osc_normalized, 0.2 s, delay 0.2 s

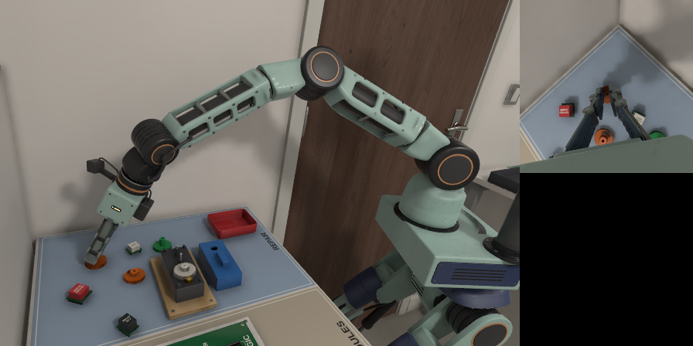R 778 87 32, 44 -4 -90, -9 -100 0, 14. Camera 539 701 504, -12 -91 -40, -99 8 11

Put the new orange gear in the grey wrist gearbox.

[-0.182, 0.054, 0.158, 0.002, -0.003, -0.052, 1.00]
